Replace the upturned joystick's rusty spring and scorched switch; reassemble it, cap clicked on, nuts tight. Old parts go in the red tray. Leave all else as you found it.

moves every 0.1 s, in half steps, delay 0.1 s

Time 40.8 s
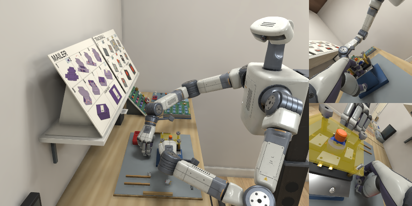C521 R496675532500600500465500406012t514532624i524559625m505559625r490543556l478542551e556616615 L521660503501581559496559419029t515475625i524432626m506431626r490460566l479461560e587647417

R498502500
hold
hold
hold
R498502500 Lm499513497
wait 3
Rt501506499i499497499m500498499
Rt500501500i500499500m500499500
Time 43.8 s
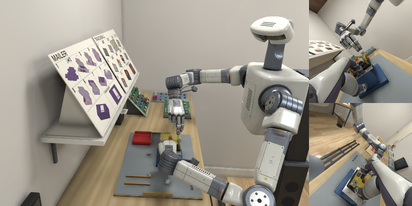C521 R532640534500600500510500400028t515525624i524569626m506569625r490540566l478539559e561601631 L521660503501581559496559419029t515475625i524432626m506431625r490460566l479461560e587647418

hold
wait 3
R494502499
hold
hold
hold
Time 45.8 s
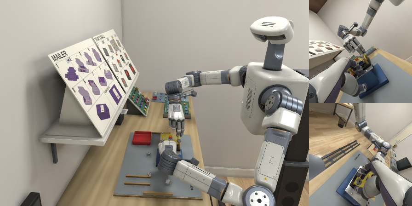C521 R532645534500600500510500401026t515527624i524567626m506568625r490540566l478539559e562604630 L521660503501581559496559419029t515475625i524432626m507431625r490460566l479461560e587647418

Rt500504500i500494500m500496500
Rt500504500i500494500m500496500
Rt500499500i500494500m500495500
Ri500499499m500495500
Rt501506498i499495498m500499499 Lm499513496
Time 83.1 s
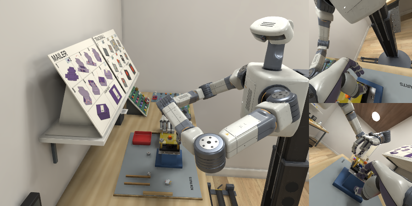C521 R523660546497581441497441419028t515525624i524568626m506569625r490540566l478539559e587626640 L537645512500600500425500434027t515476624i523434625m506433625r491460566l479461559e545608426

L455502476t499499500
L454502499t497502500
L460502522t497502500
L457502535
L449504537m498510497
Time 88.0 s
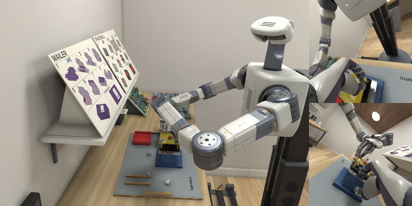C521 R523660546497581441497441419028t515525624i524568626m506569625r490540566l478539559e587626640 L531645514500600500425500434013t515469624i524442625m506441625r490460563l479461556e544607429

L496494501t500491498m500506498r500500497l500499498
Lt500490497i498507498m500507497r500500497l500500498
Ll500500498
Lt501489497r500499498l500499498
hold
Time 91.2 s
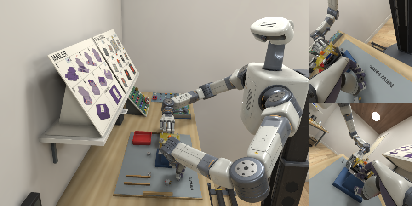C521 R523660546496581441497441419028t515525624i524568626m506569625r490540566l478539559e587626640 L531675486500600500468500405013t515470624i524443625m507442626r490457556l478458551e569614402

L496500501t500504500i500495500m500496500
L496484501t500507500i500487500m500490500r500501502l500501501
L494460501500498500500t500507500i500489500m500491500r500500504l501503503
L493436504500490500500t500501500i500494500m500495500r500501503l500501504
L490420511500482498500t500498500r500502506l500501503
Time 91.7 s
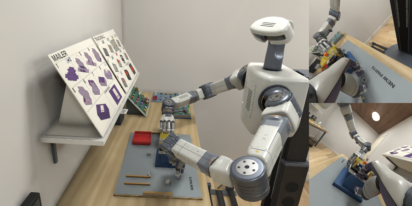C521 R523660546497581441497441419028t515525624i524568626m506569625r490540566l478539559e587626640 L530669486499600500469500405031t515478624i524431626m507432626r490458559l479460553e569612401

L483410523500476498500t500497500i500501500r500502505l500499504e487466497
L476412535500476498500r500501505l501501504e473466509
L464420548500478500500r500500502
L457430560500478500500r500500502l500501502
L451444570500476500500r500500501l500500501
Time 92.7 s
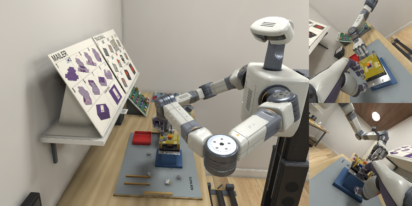C521 R523660546497581441497441419028t515525624i524568626m506568625r490540566l478539559e587626640 L514638511500600500509500400028t515475624i524432626m507431626r490460566l479461559e551603415

L484512518
L493506506
hold
hold
hold
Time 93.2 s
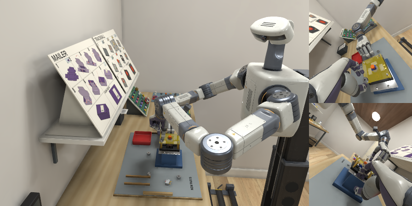C521 R523660545497581441498441419028t515525624i524568626m506568625r490540566l478539559e587626640 L511640515500600500518500402028t515475624i524432626m507431626r490460566l479461559e548604419

Rm500487497 L496514499500498500500
L496524499
L496526499
L496522501
L496516501
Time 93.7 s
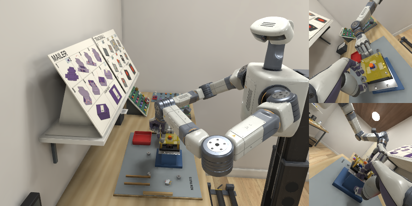C521 R523660546497581441497441419028t515525624i524568626m507568625r490540566l478539559e587626640 L511644515500600500519500402028t515475624i524432626m507431626r490460566l479461559e549605419

L496512501
hold
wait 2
Rm499487496 Lt500495500i500506500m500506500
hold
Lt500495500i500506500m500506500
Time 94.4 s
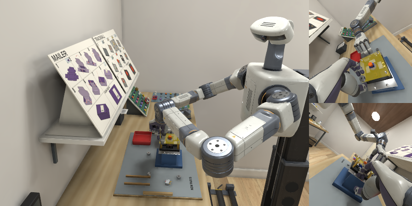C521 R523660546497581441497441419028t515525624i524568626m507568625r490540566l478539559e587626640 L511646515500600500519500402026t515474624i524433626m507433626r490460566l479461559e549606419

Rm499487497 Lt500496500i500506500m500506500
Lt500496500i500506500m500506500
Lt499500500i500503500m500506500
Lt500492498i499505498m499504498r500500499
Rm499486497 Lt501483494i498508496m499507495r500500497l500500498
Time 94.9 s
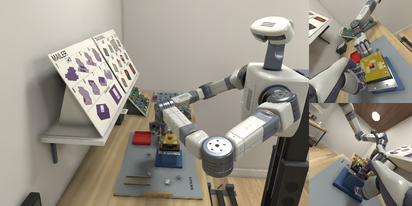C521 R523660546497581441497441419028t515525624i524568626m506569625r490540566l478539559e587626640 L511645515499600500519500402014t515470625i524441626m507441627r490460566l479461559e549606419

Lt503476491i497511495m499510494l501500497
Lr500500497
L496502501502482500500i498512496r500500497l501499498
L496502501500448498500r500500497l501500498
L498502500500422498500r500500497l500500498
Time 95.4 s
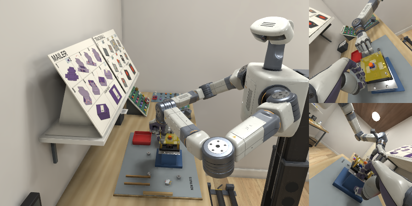C521 R523660546497581441497441419028t515525624i524568626m506569625r490540566l478539559e587626640 L511646515500600500529500404011t515467624i524441625m506442625r490460562l479460556e550607418

L496502501500414500500
L497502503500414500500m500511495r500499497l500500498
L497502503500412500500e481510533
L497502503500412500500
L497502503500412500500r499499498l500499499
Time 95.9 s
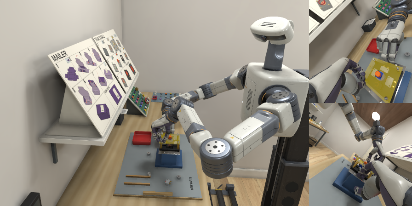C521 R523660546497581441497441419028t515525624i524568626m506568625r490540566l478539559e587626640 L511646515500600500587500451010t514466624i525441625m506442625r490459558l479460553e549608420

L497502503500432500500
L495502503500466498500
Lt505479492i497512495m499510495r500498499l500499499
hold
hold
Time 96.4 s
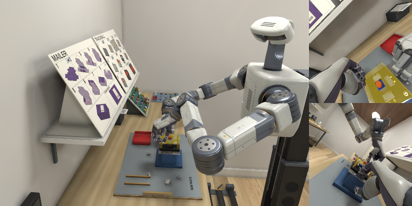C521 R523660546497581441497441419028t515525624i524568626m506568625r490540566l478539559e587626640 L511646515500600501599500488010t514467624i525442625m506442625r490457556l478459551e545612430

L496500501t503489497i498506498m500505498r500501500
L496500501500506500500t500499500i500500501m501500500
L496500501500540500500t500502500i500498500m500498500
L496502501500578498500t500504500i500496500m500496500
L496502501500598500500t500506499i500492499m500493499r500501502l500501502e526470438
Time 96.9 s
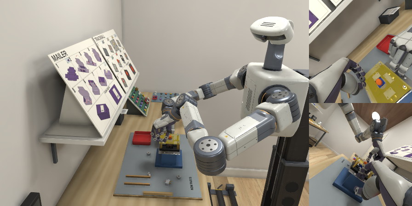C521 R523660546497581441498441419028t515525624i524568626m506569625r490540566l478539559e587626640 L511645515500600500595500469015t514470624i525440626m506440625r490458556l478459551e546611427

L499502502500594500500t501505500i499493500m500493500r500501504l501503503
Rm500487496 L516500515500560500500t501502500i499496500m500496500l501502505
L535500524502524500500r500501506
L532502504t501499500
L513504476i500501500r500500504l500500502
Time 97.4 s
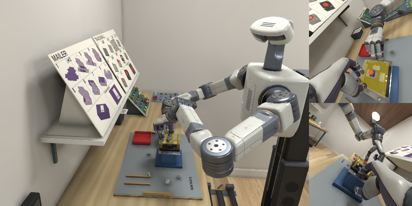C521 R523660546497581441497441419028t515525624i524568626m507569625r490540566l478539559e587626640 L516645518500600500565500424026t515474624i524433625m506433625r490460562l479461556e549607419

L487502464r500500502
L469502465r500500502l500500502
L456504457m499508499
Rm499485496 L458506457m498513497l501500502
L456506480m499512497
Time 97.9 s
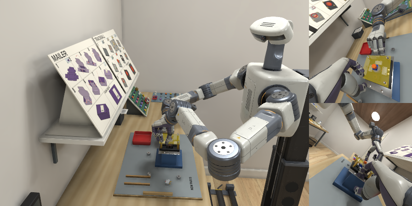C521 R523660546497581441497441419029t515525624i524569626m507570625r490540566l478539559e587626640 L512645511500600501565501424032t515474624i527424627m507430626r490460566l478461559e553606413

Rm499484496 L458506514i496513498m500503499
Ri500499499 L471504540i498508498m500498500
L485502549i500501500m500497501
L504502540
Ri500501501 L517502529i501498501
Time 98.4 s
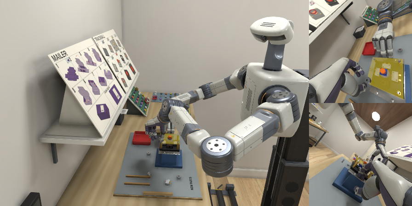C521 R523660546497581441497441419028t515525624i524568625m507569625r490540566l478539559e587626640 L506645516500600500566500424026t514475624i523435625m506434625r490460566l479461560e549606419

L526502531t503497500i500499500
L529502536t508496500e488500519
Rm499488498 L538502519t512492500
L541500492t511486499
L531502466t502495500
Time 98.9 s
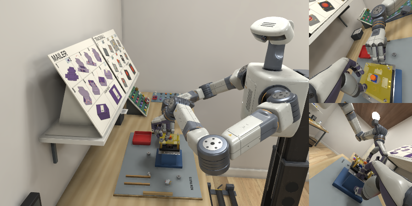C521 R523660546497581441497441419028t515525624i524569626m506569626r490540566l478539559e587626640 L514645521500600500565500424026t516474624i524433625m506433625r490460566l479461560e547607422

L512502456t498500500
L486502460t497502500
L467504465
Rm499486496 L457504459m499509498
L461504458m498513497
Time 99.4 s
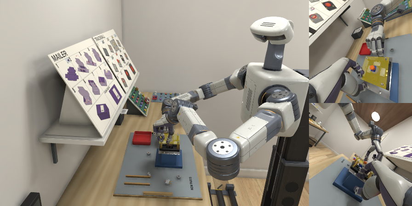C521 R523660546496581441497441419029t515525624i524569626m506570626r490540566l478539559e587626640 L514645513500600501565501424030t515473624i525431626m507424627r490460566l479461560e552606414

Rm499484495 L458506480m499512496
L458506514i497514498m500502499
L469502543m500498501
L483502549i500501500
L504502540m500498501
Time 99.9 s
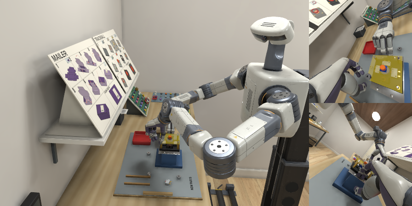C521 R523660545497581441498441419028t515525624i524569626m506568625r490540566l478539559e587626640 L506645514500600500565500424023t515473624i523435625m506435625r490460566l479461560e550606417

L519502528i500498500
L524502531i500499500e488498519
Rm500487497 L528502536t509497501
L538500521t513493501
Rm500489498 L544502493t514486499
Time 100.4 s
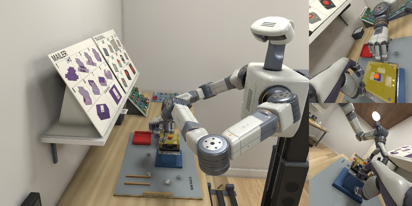C521 R523660545497581441498441419027t515525624i524569626m506567624r490540566l478539559e587626640 L511645521500600500565500424033t511482625i523434625m506433625r490460566l479461560e547606422

L531504466t503494499
L512502456t498500500
L488502460
L469502465m500503499
L457504459t499501500m499509497
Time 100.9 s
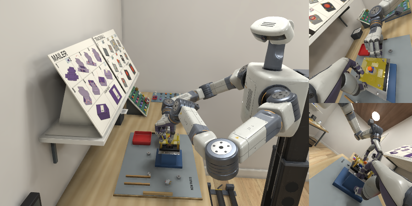C521 R523660546496581441497441419029t515525624i524569626m507570626r490540566l478539559e587626640 L516645514500600501565501424029t516472625i523433625m508423628r490460566l479461560e552606415

Rm499485496 L461504458m498513496
Ri500499499 L458504480i498507499m499512497
Rm499484495 L460504514i497513498m500502500
Rm499485496 L471502542i499507499m500498501
L483502549i500501500
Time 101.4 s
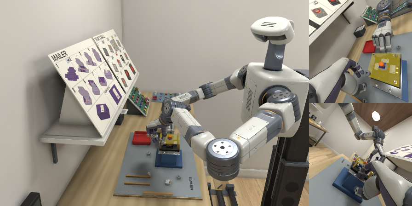C521 R523660545497581441497441419027t515525624i524568625m506567624r490540566l478539559e587626640 L507645511500600501566500424023t515473625i523434625m506436625r490460566l479461560e552605415

Rm499487497 L504502540i501499501
L518502531i500498500m500499500
L525502533i500499500e488500517
L525502533t508496500
Rm500488498 L517500504t513492500
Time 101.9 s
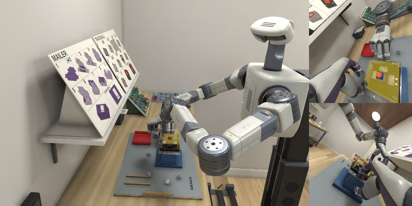C521 R523660545497581441498441419027t515525624i524568625m506567624r490540566l478539559e587626640 L509645519500600500566500425034t505482624i524434625m506433625r490460566l479461560e547606422

L505502470t513486499
Rm500487498 L495502464t507489498
L495502481t503493498
Lt498500500
Rm499487497 Lt495504501
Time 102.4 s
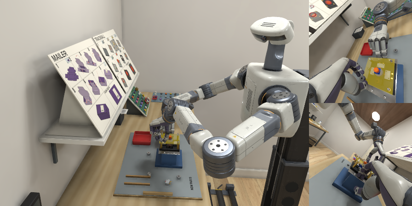C521 R523660546496581441497441419028t515525624i524568625m507568626r490540566l478539559e587626640 L511645515500600501566501424020t520469623i524433625m506433625r490460566l479461560e550606417

hold
Rm499487496 L506502509
L528502522t499501500
L535502516
L522502490
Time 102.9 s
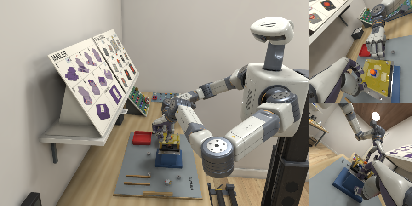C521 R523660545497581441497441419028t515525624i524568625m506568625r490540566l478539559e587626640 L514645517500600500566500425025t516473624i524433625m506433625r490460566l479461560e549606418

L499504469
L477504465
L461504460
Rm499486496 L458504455m499511498
L459504467m499513497
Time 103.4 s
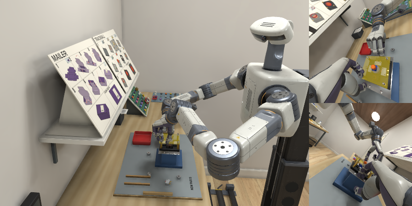C521 R523660546497581441497441419029t515525624i524568625m506570626r490540566l478539559e587626640 L513645512500600501565501424031t515473624i526427626m506427627r490460566l479461560e553606414

Rm499485495 L458506498i497511498m500505498
L464504529i498512498m500499500
L477502547i500503499e469498543
L495502547i500499500m500498501
Rm500487497 L513502534
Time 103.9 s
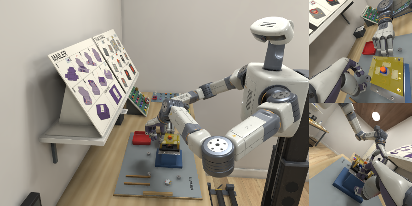C521 R523660545497581441498441419028t515525624i524568625m506568624r490540566l478539559e587626640 L506645515500600500566500424024t515473624i523435625m506434625r490460566l479461560e550605418

Rm500486497 L522502530
L526502537t506497500
Rm499487498 L534502531t511495500
L545502507t515489500
Rm499488498 L538502478t509488499
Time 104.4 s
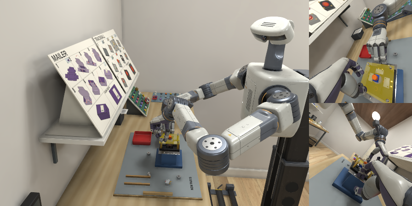C521 R523660545497581441497441419028t515525624i524568625m506568625r490540566l478539559e587626640 L513645521500600500565500424029t514477625i523433625m506434625r490460566l479461560e547606423

Rm500487497 L521502460t500498500
L500502457t497501500
L477502465
L462504462
Rm499486496 L455506453m498511497
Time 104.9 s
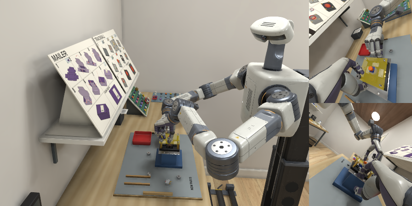C521 R523660546496581441497441419029t515525624i524568625m507570626r490540566l478539559e587626640 L515644514500600501565501424029t516473624i523433625m508424628r490460566l479461560e552606415

L459506467m498513496
Rm499484495 L458504498i498511499m499506498e487494514
L465502531i498512498m500499500e472498536
Rm499486497 L477502549i500503500m501497501e469500543
L495502547i500499500
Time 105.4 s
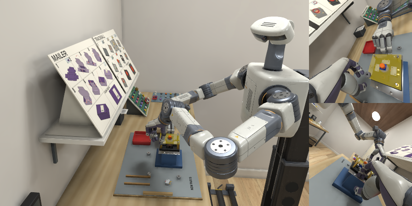C521 R523660545497581441497441419028t515525624i524568625m506568624r490540566l478539559e587626640 L506645513500600501566500424023t515473624i523435625m506435624r490460566l479461560e551605416

Rm499486497 L512502532
L523502527
L526502537t506497500
Rm499488497 L534502531t511495500
L545502507t515489500
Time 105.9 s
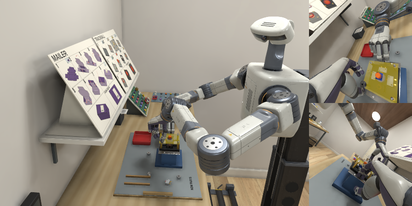C521 R523660545497581441498441419027t515525624i524568625m506566624r490540566l478539559e587626640 L510645520500600500566500425036t506484625i523433625m507433625r490460566l479461560e547606422

Rm500489498 L538502478t509488499
L521502460t500498499
L498502457t497501500
L477504465
L462504464
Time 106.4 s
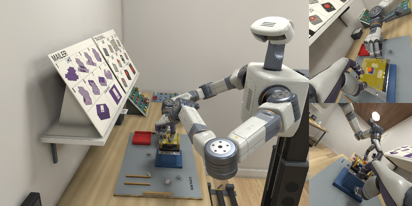C521 R523660546496581441497441419028t515525624i524568625m506569626r490540566l478539559e587626640 L517644515500600501565501424027t516472624i523433625m508426627r490460566l479461560e551606416

Rm499486496 L458506455t499501500m497511498
Rm499484495 L458504465m498513497
R500522498 L456504496i497511499
L464504529i498512498m501500500
L477502549i500503500m500497501e469502543
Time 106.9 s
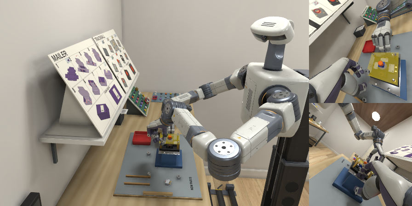C521 R523660545497581441497441419027t515525624i524568625m506567624r490540566l478539559e587626640 L507645510500600501566501424024t515473624i523433625m506436624r490460566l479461560e553605414

L495502547i500499500m500497501e477496531
L513502534e485500522
L524502529i500499500
L526502537t506496500
L532502529t511494500
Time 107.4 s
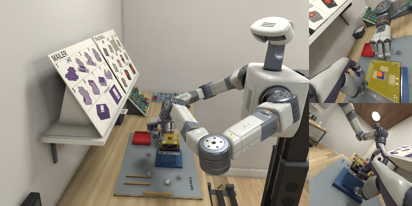C521 R523660545497581441497441419027t515525624i524568625m506567624r490540566l478539559e587626640 L508645518500600500566500425032t505480624i523434625m506433625r490460566l479461560e547605421

Rm499489498 L543502506t514488500
L537502476t507490499
L523502459t500498500
Rm500486497 L500502457t497501500
L477502465t496502500
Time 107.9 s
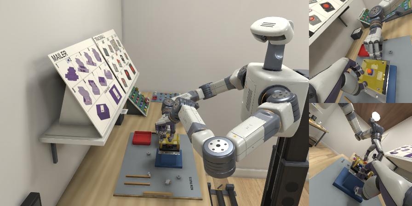C521 R523660546497581441497441419028t515525624i524568625m506569625r490540566l478539559e587626640 L517645516500600501565501424024t518471624i523434625m507431626r490460566l479461560e550606417

Rm500487497 L460504464t498502500
L458506455m498512497
L471506474m499512496
Rm499484495 L489506521i498512498m500505498
L499504548i499512498m500499500
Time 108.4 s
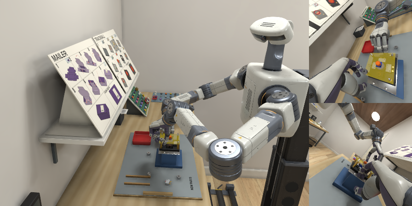C521 R523660545497581441497441419028t515525624i524568625m507568625r490540566l478539559e587626640 L510645509500600501566501425027t515473624i524427626m506436624r490460566l479461560e554605412

Rm499487497 L503504536i500510498m500497501
Lm500498501
Rm499486497 Li500499501
Li500496501
Lt500495500i500502501m500504500
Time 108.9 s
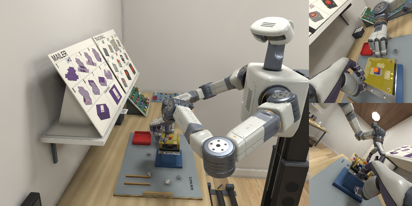C521 R523660546497581441497441419028t515525624i524568625m507568625r490540566l478539559e587626640 L511645515500600500566500425023t515473624i523437625m506433625r490460566l479461560e550606417

Li500504500
Lt500495500i500505500m500504500
Lt500496500i500505500m500504500
Lt500501500i500501500m500504500
Lm500504501
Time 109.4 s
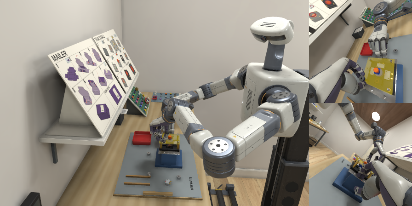C521 R523660546496581441497441419028t515525624i524568625m506568625r490540566l478539559e587626640 L511645515500600500566500424015t515469625i524439626m506439625r490460566l479461560e550606417

Lt500496499i500503499m500500499
Lt500491498i499506498m500502498r500500499l500500498
Rm499486496 Lt501490498m500503498r500500497l500500497
L496500501
L496498501i499506499r500500497l501500497
L496496501r500500497
L496494501r500500497l501499498
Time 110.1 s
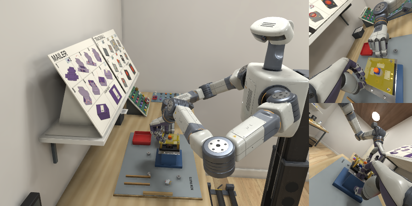C521 R523660546497581441497441419028t515525624i524568625m506568625r490540566l478539559e587626640 L511645515500600500566500425013t515468625i524440626m506440625r490460562l479461556e550606417

Li499507498r500500497l500500498
Lt501490497i499507497m500504498r500500497l500500498
Lt501489496i499508497l500500498
Lr500499498l500499498
hold
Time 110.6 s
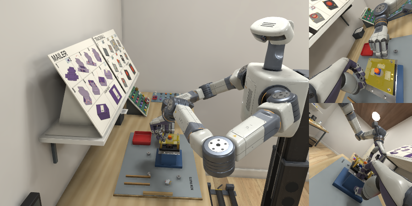C521 R523660546497581441497441419028t515525624i524568625m506568625r490540566l478539559e587626640 L511644515500600500566500425012t515468624i524441626m506440625r491460558l479461553e550605417

Rm499487496 L496496501t501489497l500499499e498492500
Rm499487497 L496486501r499499499l500499499e496486501
L484476500500504500500e494482501
L463476501500512500500
L445498501500520500500r500498499l500499500
